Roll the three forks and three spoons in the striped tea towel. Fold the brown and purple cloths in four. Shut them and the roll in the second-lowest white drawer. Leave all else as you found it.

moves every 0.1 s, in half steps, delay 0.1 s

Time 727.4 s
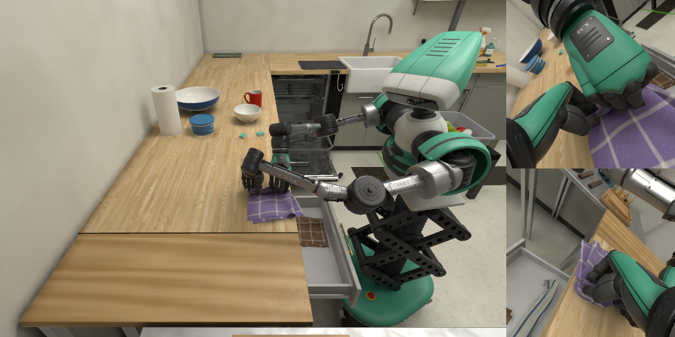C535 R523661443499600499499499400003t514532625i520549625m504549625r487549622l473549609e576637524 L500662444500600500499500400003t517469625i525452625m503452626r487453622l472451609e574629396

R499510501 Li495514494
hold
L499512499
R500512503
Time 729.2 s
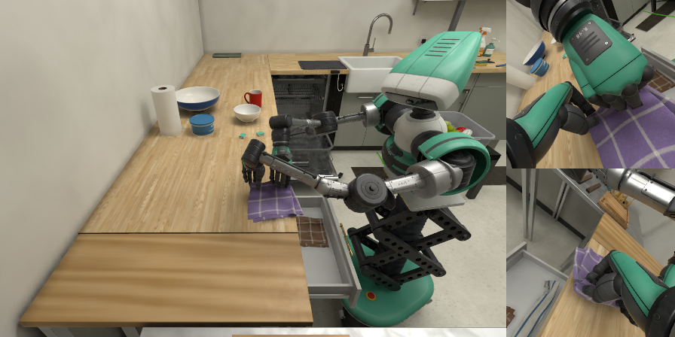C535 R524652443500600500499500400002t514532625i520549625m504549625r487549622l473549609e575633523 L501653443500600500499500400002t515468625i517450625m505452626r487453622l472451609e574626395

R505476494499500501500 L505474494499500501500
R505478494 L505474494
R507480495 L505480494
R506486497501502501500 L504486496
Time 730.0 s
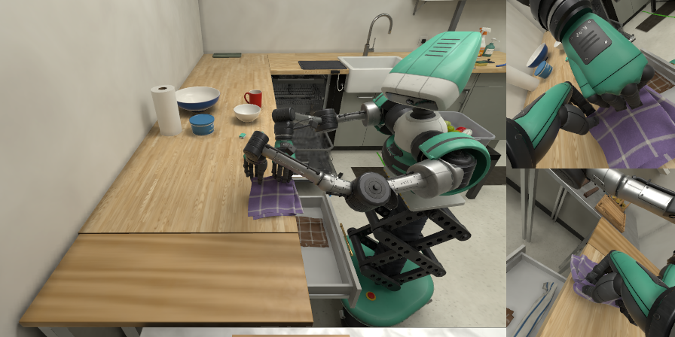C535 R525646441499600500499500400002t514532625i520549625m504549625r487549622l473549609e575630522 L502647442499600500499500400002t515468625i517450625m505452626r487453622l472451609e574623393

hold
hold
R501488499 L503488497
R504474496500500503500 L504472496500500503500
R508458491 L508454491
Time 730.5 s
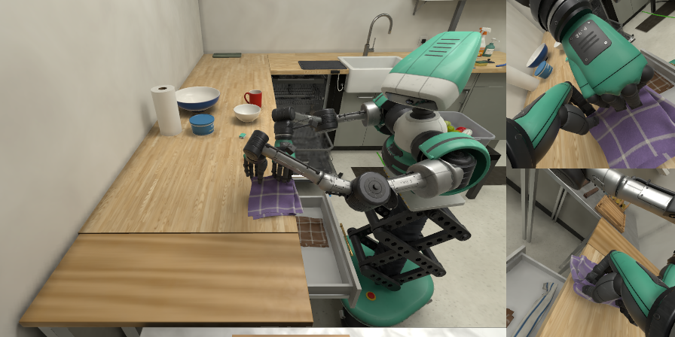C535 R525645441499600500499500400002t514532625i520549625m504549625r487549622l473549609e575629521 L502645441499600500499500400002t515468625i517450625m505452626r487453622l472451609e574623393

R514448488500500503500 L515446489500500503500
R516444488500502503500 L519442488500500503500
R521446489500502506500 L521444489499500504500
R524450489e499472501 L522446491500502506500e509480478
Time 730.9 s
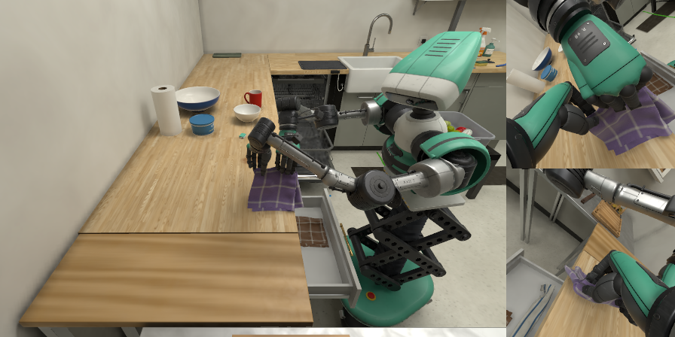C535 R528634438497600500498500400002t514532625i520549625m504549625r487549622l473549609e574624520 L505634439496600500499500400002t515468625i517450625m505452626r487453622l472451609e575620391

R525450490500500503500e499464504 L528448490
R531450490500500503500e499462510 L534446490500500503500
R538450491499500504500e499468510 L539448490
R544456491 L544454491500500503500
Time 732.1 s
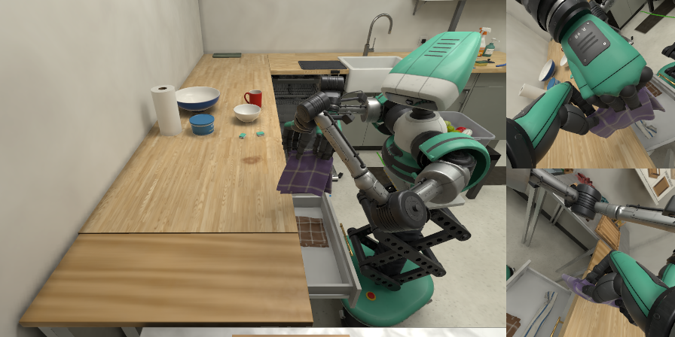C535 R557618434489599500498500400002t515532625i520549625m504549625r487548622l473549609e574617525 L534616435489599500499500400002t515468625i517450625m505452626r487453622l472451609e585620371

R557502498 L557502498
R554514498 L554514498500502500500
R552524496500500500500 L552526496
R548538495 L548540495501500501500
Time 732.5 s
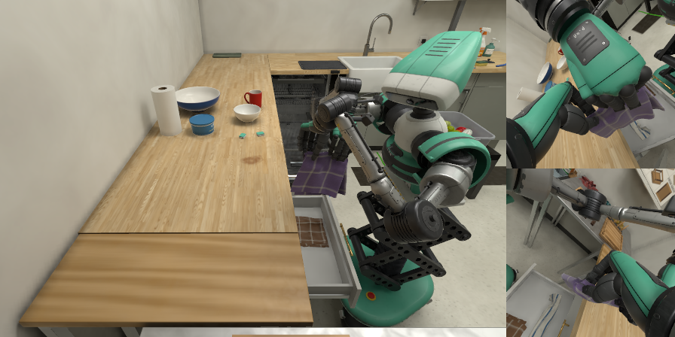C535 R568620433487599500498500400002t515532625i520549625m504549625r487548622l473549609e574618526 L546618434487599500498500400002t515468625i517450625m505452626r487453622l472451609e591622364

R545548495 L545548495
R538556497501500501500 L537552496
R528554499e501524514 L527554497500500500500
R517554499499500501500 L515554498e536512476
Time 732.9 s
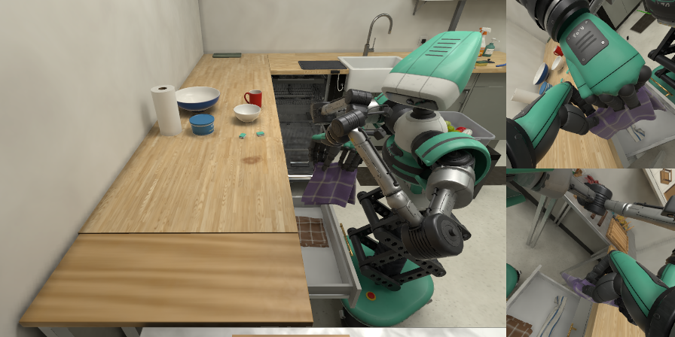C535 R577630432486599501498501400002t515532625i520549625m504549625r487548622l473549609e574623528 L554628433486599501499500400002t515468625i517450625m505452626r487453622l472451609e600627357

R510554498 L510554498
R507554498 L506552497
R507556498 L504556498
R507558498 L504558498
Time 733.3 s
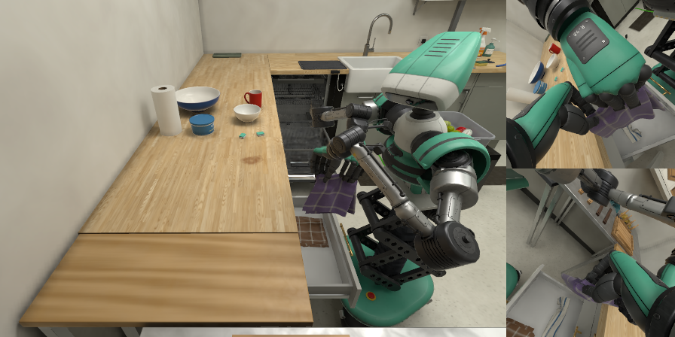C535 R579642432486599500498500400002t515532625i520549625m504549625r487548622l473549609e575629531 L556639433486599500498500400002t515468625i517450625m505452626r487453622l472451609e607630353

R504558498 L504560498
R506560500 L504560498
R506562500 L504560498
R504562498 L503562497
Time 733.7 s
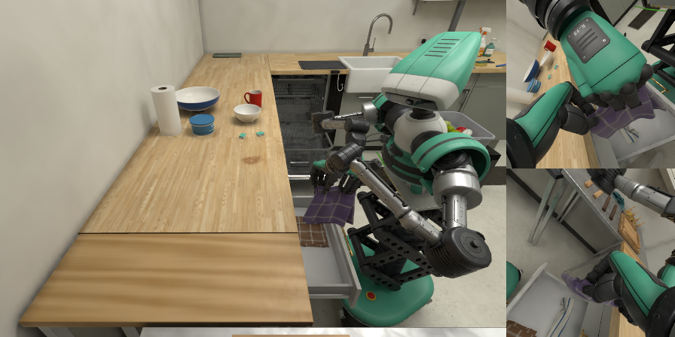C535 R580654431486599500498500400002t515532625i520549625m504549625r487549622l473549609e576636533 L557652432486599500498500400002t515468625i517450625m505452626r487453622l472451609e612632350

R504562498 L501562499
R504562498 L501562499
R501560499 L501560499
R501560499 L500560497
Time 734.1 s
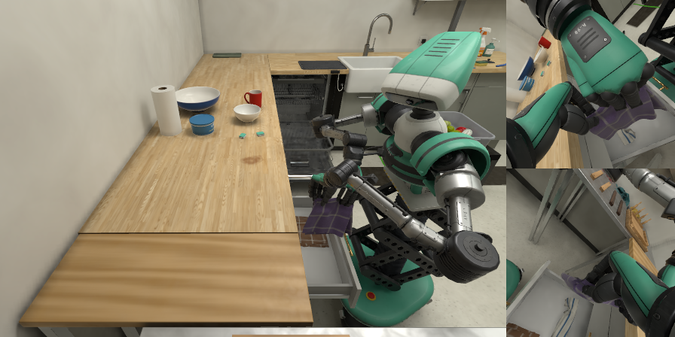C535 R580668431486599500498500400002t514532625i520549625m504549625r487549622l473549609e578643535 L557666432486599500498500400002t515468625i517450625m505452626r487453622l472451609e616634348

R501560499 L500560497
R503558497e517536505 L500558497e510502498
R501558496 L500558497
R500558497 L500558497
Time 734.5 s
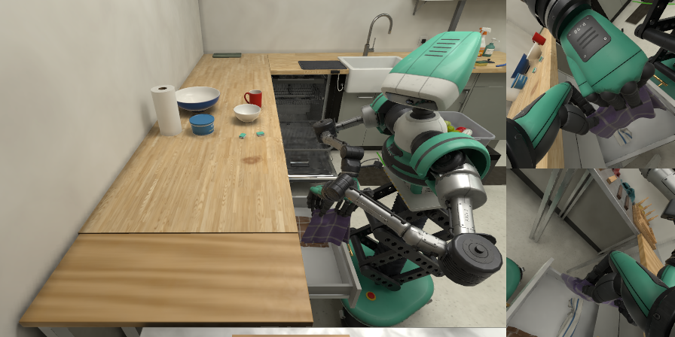C535 R580680430486599500498500400002t514532625i520549625m504549625r487549622l473549609e581649536 L557678431486599500499500400002t515468625i517450625m505452626r487453622l472451609e619636348

R501560499 L500558497
R501560499 L500558497
R501560496499500499500 L500558497
R501560496 L498558496
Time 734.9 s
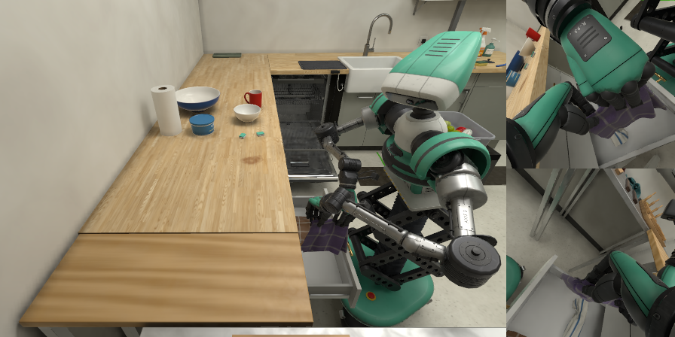C535 R580693430486599500498500400002t514532625i520549625m504549625r487549622l473549609e584655537 L558691431486599501499500400002t515468625i517450625m505452626r487453622l472451609e620638348

R501558499500500500500 L498558496
R501560499 L500560497
R500560497 L500558497
R500560497 L497558497
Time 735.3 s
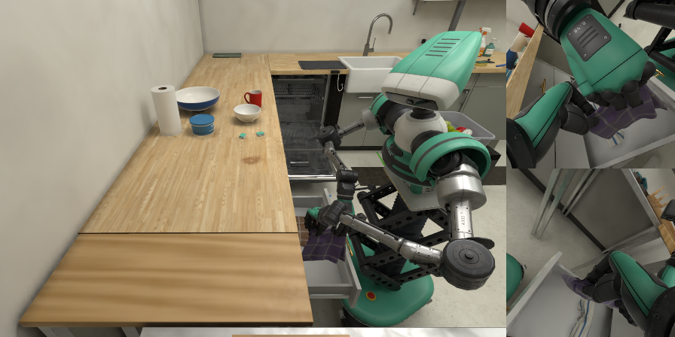C535 R580705429486599501499500400002t514532625i520549625m504549625r487549622l473549609e587660537 L558704430486599501498500400002t515468625i517450625m505452626r487453622l472451609e621642349

R500558497 L496558496
R497558497 L496558499
R497556497 L494556497
R497548497 L494546497
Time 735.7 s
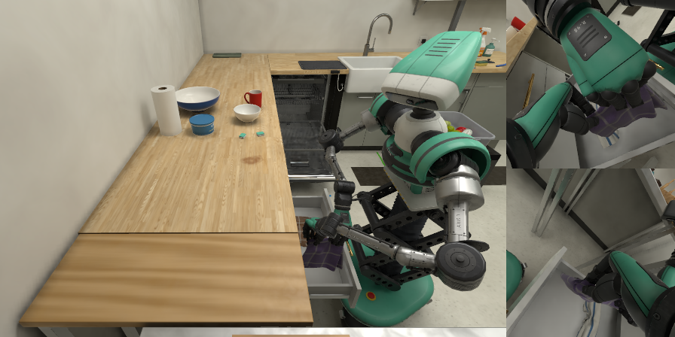C535 R580718429486599501499500400002t514532625i520549625m504549625r487549622l473549609e590664536 L557716430486599501498500400002t515468625i517450625m505452626r487453622l472451609e621647351

R499534499 L497534497
R499518499 L499516499
hold
L499498499
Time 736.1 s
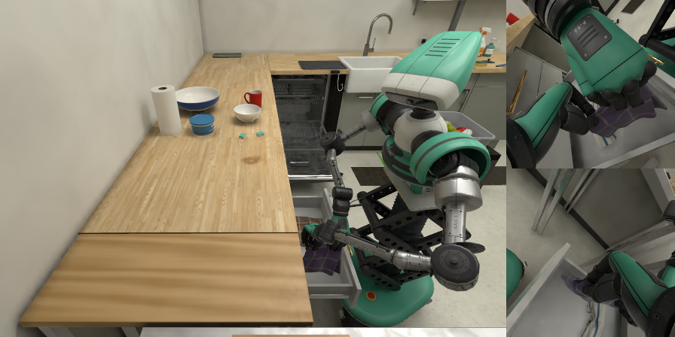C535 R579724428486599500499500400002t514532625i520549625m504549625r487549622l473549609e592667535 L556722429486599501498500400002t515468625i517450625m505452626r487453622l472451609e620650353

hold
hold
hold
hold
R500504497500500497500 L497504497499500499500
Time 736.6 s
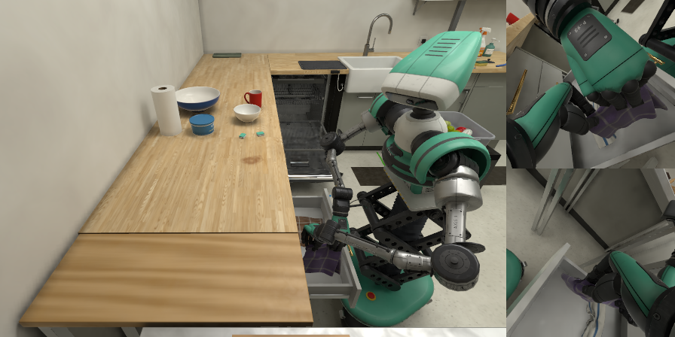C535 R579724428486599500499500400002t514532625i520548625m504549625r487549622l473549609e592667535 L556722429486599500498500400002t515468625i517450625m505452626r487453622l472451609e620650353

R500510494 L497512494500500497500
R500516492500500494500 L495520493500500494500e490504505
R500520492498502493500e497502489 L494524492500500494500
R498524493500502492500 L493528493500500494500
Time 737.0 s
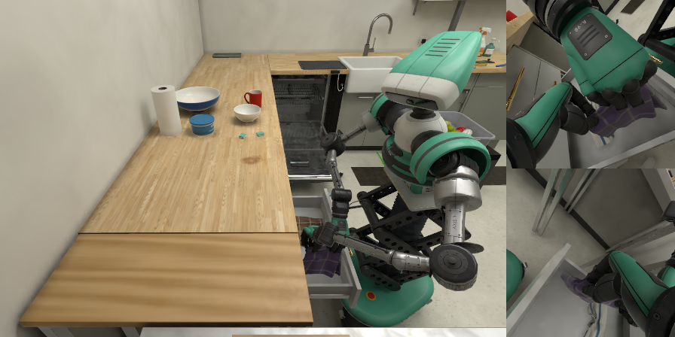C535 R579726427488599500499500400002t514532625i520548625m504549625r487549622l473549609e593667534 L556725428488599500498500400002t515468625i517450625m505452626r487453622l472451609e620651353

R498524496501500493500 L494528497500500494500
R501524501500500494500 L496528502500498494500
R502526507500500494500 L497530506500500494500
R500528511500502494500 L498530509
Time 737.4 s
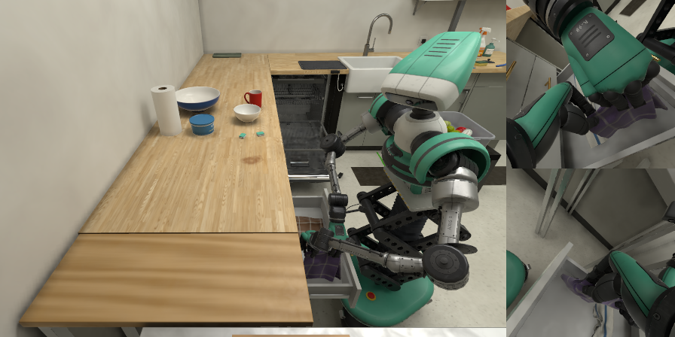C535 R578731426492600500499500400002t514532625i520548625m504549625r487549622l473549609e592668532 L555731428493600500499500400002t515468625i517450625m505452626r487453622l472451609e618654356

R499526513498500496500 L496528513500500497500
R501526517498500496500 L496526516500500497500
R502522518 L497524519500500497500
R501522520501502496500 L497522521
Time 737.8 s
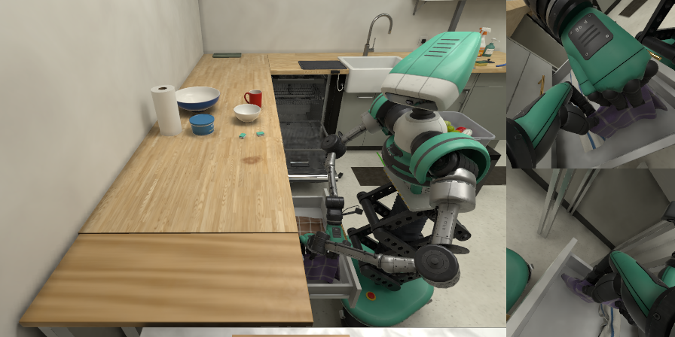C535 R578737429495600499499499400002t514532625i520548625m504549625r487549622l473549609e594669533 L555737430496600500499500400002t515468625i517450625m505452626r487453622l472451609e616658359

R501520523 L497520521
R501520525 L497520524499500499500
R503518527500500497500 L497518527
R501518528 L497518527
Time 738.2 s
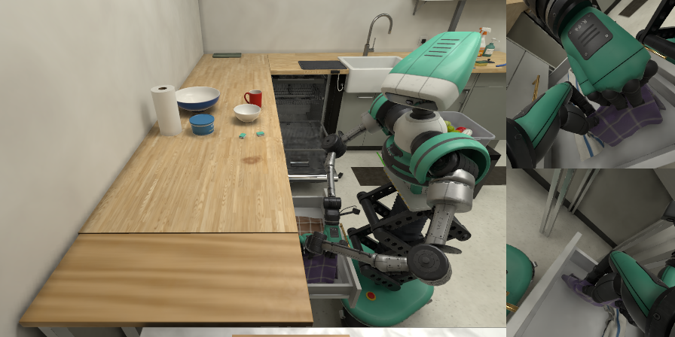C535 R578741434497600500498500400002t514532625i520548625m504549625r487549622l473549609e595670536 L555742435497600500498500400002t515468625i517450625m505452626r487453622l472451609e614662363

R501520528 L497518527501498499500
R501520525500500497500 L498518526
R501520525 L497518524
R502520524 L497520524500500500500
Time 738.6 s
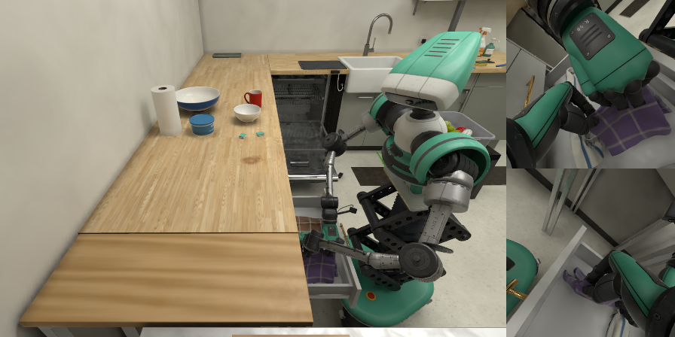C535 R578746439498600500499500400002t514532625i520548625m504549625r487549622l473549609e596670540 L555746440498600500499500400002t515468625i517450625m505452626r487453622l472451609e612665367

R502520524 L497520524
R501520525 L497520524500500500500
R502520524500502497500 L497518524
R502520524 L497520524500500500500
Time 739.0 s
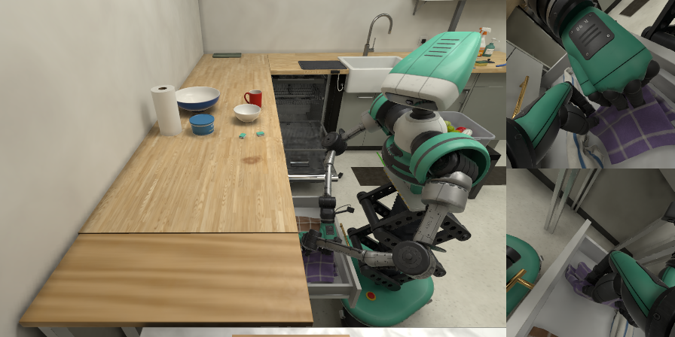C535 R578750444498600500499500400002t514532625i520548625m504549625r487549622l473549609e598670543 L555751445499600500499500400002t515468625i517450625m505452626r487453622l472451609e610668372

R501520525 L498520526
R501520525500500497500 L497518524500500500500
R501522525 L497518524
R503520527 L498518526500500500500
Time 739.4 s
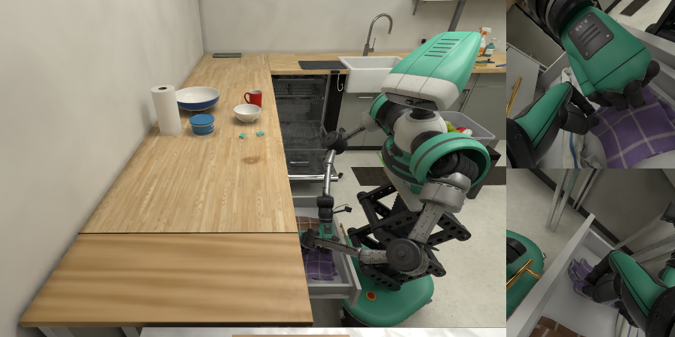C535 R578754449499600500499500400002t514532625i520548625m504549625r487549622l473549609e599671546 L555755450499600500499500400002t515468625i517450625m505452626r487453622l472451609e609671377

R503520527 L498518526
R503518527 L497516527500500500500
R501518528 L496516528
R503518530e502494513 L497516527
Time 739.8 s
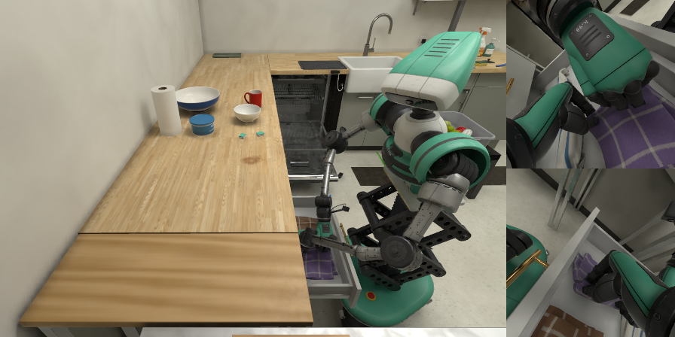C535 R578758454500600499499499400002t514532625i520548625m504549625r487549622l473549609e600671548 L555759456500600500499500400002t515468625i517450625m505452626r487453622l472451609e607674382

R504518528 L497516527
R501518525 L498516526
R502522524 L498520523
R502526515 L496524516
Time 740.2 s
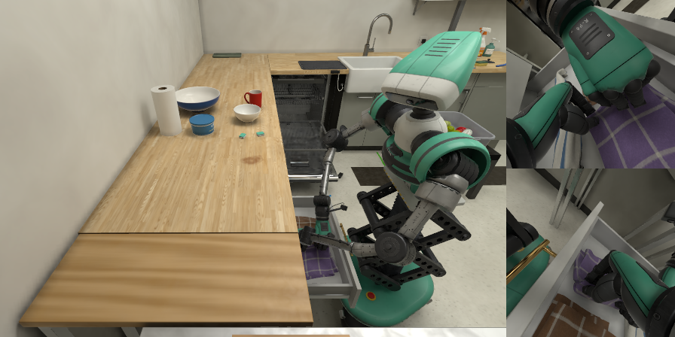C535 R578762460500600499499499400002t514532625i520548625m504549625r487549622l473549609e601670551 L555763461500600500499500400002t515468625i517450625m505452626r487453622l472451609e606676388

R502528510 L498524509
R503522500 L497520500
R504516496 L498514496
R503508494 L498508493
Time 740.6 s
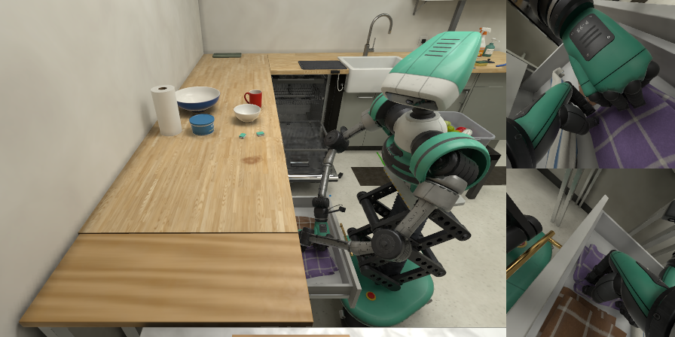C535 R578767462500600500499500400002t514532625i520548625m504549625r487549622l473549609e602672550 L555768463500600500499500400002t515468625i517450625m505452626r487453622l472451609e606678392

R503504497
hold
hold
hold
R503502500 L497502497
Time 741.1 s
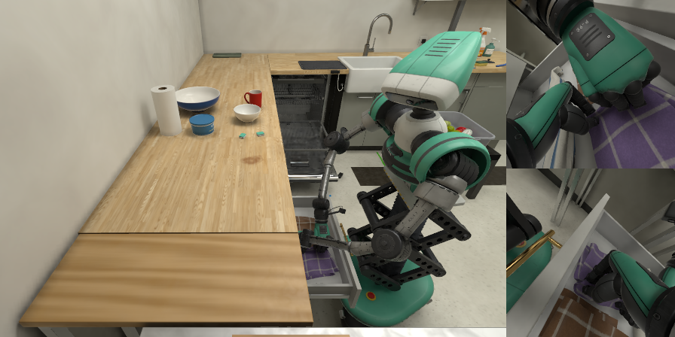C535 R578768461500600500499500400002t514532625i520548625m504549625r487549622l473549609e602672549 L555769463500600500499500400002t515468625i517450625m505452626r487453622l472451609e606678392

R501506499 L496506496
R500510497 L494508497
R499510499 L494506497
L494502497
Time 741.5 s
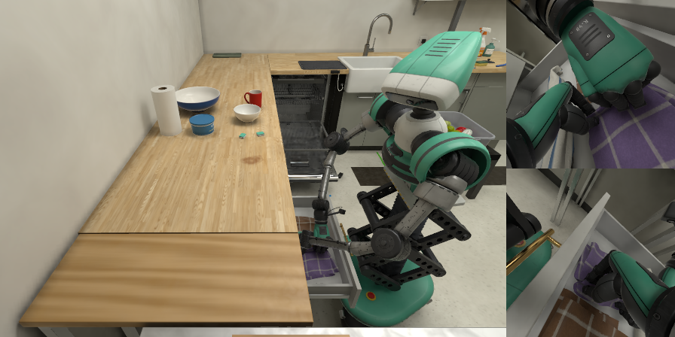C535 R577769461500600500499500400002t514532625i520548625m504549625r487549622l473549609e602673548 L555771462500600500499500400002t515468625i517450625m505452626r487453622l472451609e606678393

hold
L497500497
hold
hold
hold
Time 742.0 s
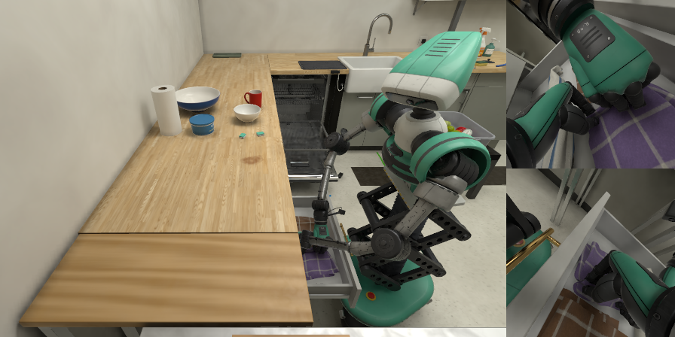C535 R577769461500600499499499400002t514532625i520548625m504549625r487549622l473549609e602673547 L555770462500600500499500400002t515468625i517450625m505452626r487453622l472451609e606678393

R503504500t503525491i500490495m501496497r500501500l499502500 L497502497t502478492i502513495m500505497r500497500l500498500
R503504497t502509497i502507502m500509500r499512501l497513502 L497502494t501492497i503499500m499491500r500489501l498488502
R501502496t501491499i501521501m500521500r500522500l498525501 L495502493t500509499i504480501m499480500r498472502l499476501
R501502493t501483499i500524500m500524500r501522499l501526499 L497502492t500516500i502475501m500477500r499474500l500475500
Rt501480500i500522499m501519500 L498500493t499519500i503475499m500484499r501482499
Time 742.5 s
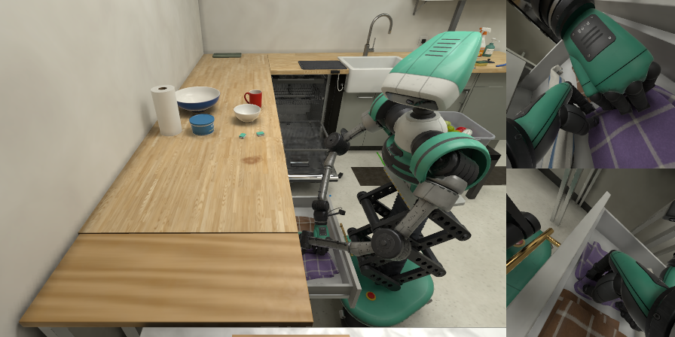C535 R577770461500600500499500400009t514533624i521557627m504558625r486560623l470561611e602673547 L554771461500600500499499400008t516468624i519446627m504443626r487441623l470439611e606678393

R498498493t500486500i500513499r501510499l502509499 L500498494t499515499i501485498m500488499r502492498l502492499
R497498494t500495500i500505499m500504500 L500498494t500504500i501495499r501497499l501495499
R497498494t500500501r500503500 L500500494t500499500l501497499
R498500496t500502500 L500500494
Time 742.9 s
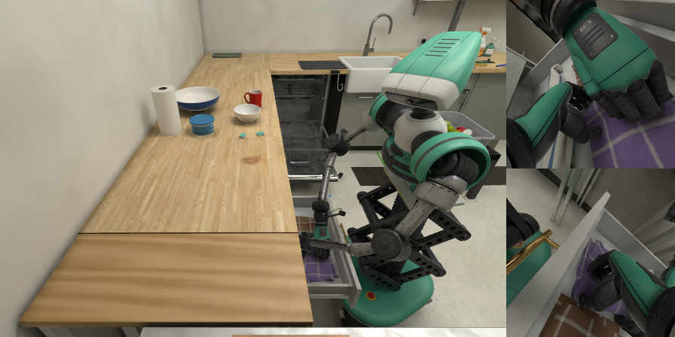C535 R577770459500600500498500400049t515514624i521578625m504577625r488577622l473580610e602673546 L554771460500600500499500400049t515487624i521422625m504424625r488422622l472422610e606678393

R500500494t500502500 L500500494
R500500494 L500500494
R498502493 L500502494
R498504493 L498502493
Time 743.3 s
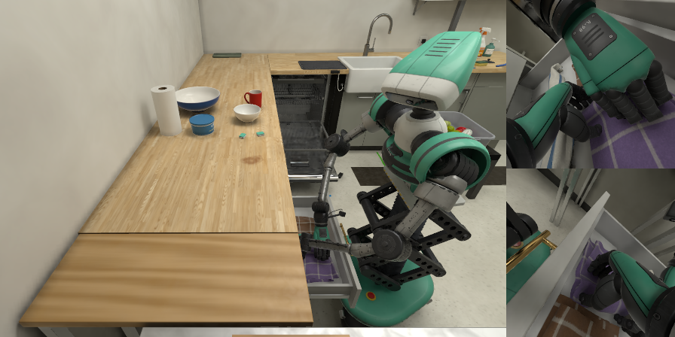C535 R577770458500600500498500400047t515516624i521578625m504577625r488578622l473580610e602674545 L554771459500600500499500400047t515484624i521422625m504423625r487422621l473420609e606678392

R500504494 L500502494
R500504494 L500504494
R500504494 L500504494
R500504494 L498504496
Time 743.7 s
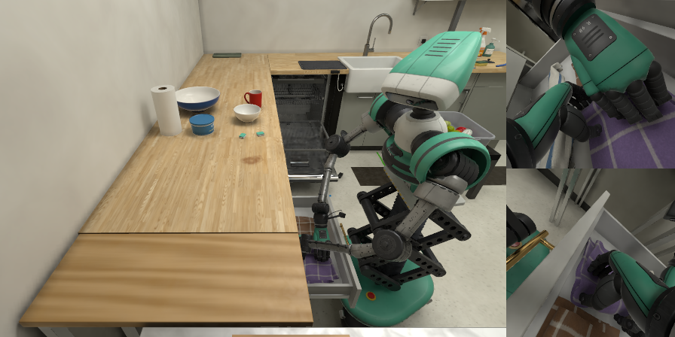C535 R577771457500600500498500400046t515516624i521577625m504577625r488578622l473580610e602674543 L553771458500600500499500400046t515483624i521422625m504423625r487422621l473420609e606678392

Ri500500501 Lt500501501
R500504500t500501500
Rm500502501
L500504497
R501502501t500502500 L500500497
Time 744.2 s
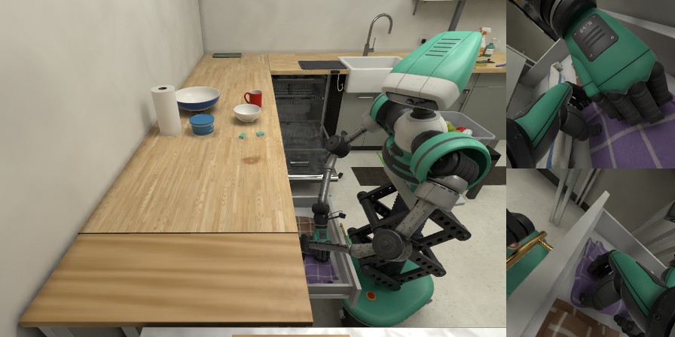C535 R577771456500600499498499400046t515516624i521577626m504577625r488578622l473580610e602674543 L553771457500600499499499400045t515483625i521422625m504423625r487422621l473420609e606678392

R501496501i501501500 L500496497t499502500
R500486500 L501486499
R500476500 L500474500t500502500
R499462504t500499500 L501460499t500501500
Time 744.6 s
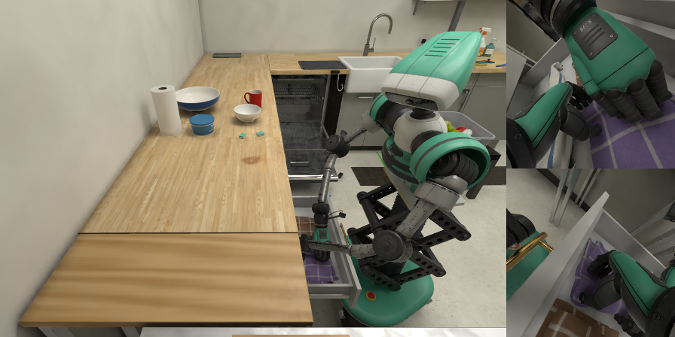C535 R577770456500600500498500400046t515517624i521577626m504578626r488578622l473580610e602674543 L553770457500600499499499400046t515484625i521422625m504423625r487422621l473420609e607678391

R499450510i499500500m500499500 L500450494t500499500
R499436521 L501438487t500499500
R501426534 L503426479
R501418552 L506418470
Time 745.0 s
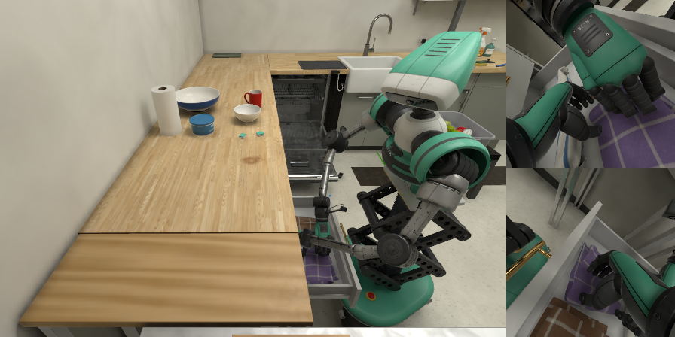C535 R577760458500600500498500400046t515517624i521578626m504578626r488578622l473580610e601670550 L553760456499600500499500400047t515484625i521422625m504423625r487422621l473420609e607674384

R501418569 L507416460
R499422581e512442582 L509422454
R501432585 L509430451
R501452566 L508450461
